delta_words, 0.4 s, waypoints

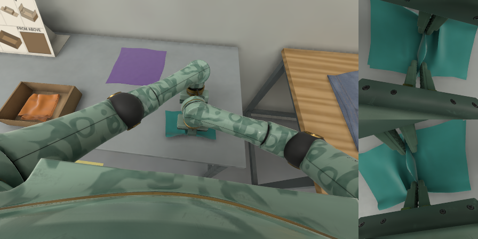R 51 603 258, 2 99 15, 100 0 -10, 4. L 57 602 338, -2 97 -25, -99 0 11, 9. Base. Head 7 63. Camera 1400, 0 89 45, 100 0 0

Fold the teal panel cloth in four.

R up 20 away 1 tipaway 0 close 2 L left 1 up 21 close 3
